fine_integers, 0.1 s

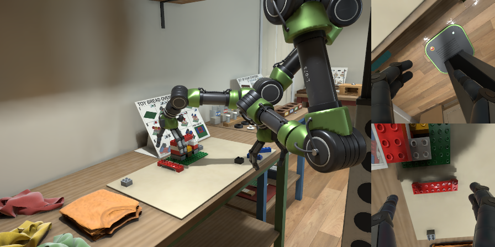R 615 145 900, -1 0 -100, -100 1 1, 126, tips 0 -75 145, 12 74 146, -12 74 146. L 200 78 897, 1 1 -100, -67 -74 -1, 75, tips 0 46 146, 12 -45 147, -12 -45 147. Base. Camera -192 996 1317, 62 -74 -26, -77 -63 -4
61502,14495,89970,22093,-22218,-113,12610,0,-7533,14517,1152,7396,14638,-1151,7412,14639,20029,7841,89715,-29221,11289,-46,7467,0,4637,14551,1151,-4540,14665,-1152,-4540,14692,0,0,0

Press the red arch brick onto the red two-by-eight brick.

60880,15598,87711,22113,-22227,-121,12564,0,-7486,14551,1151,7429,14626,-1152,7338,14637,20031,7841,89706,-29218,11288,-44,7505,0,4660,14551,1152,-4583,14659,-1151,-4571,14692,-7,0,1
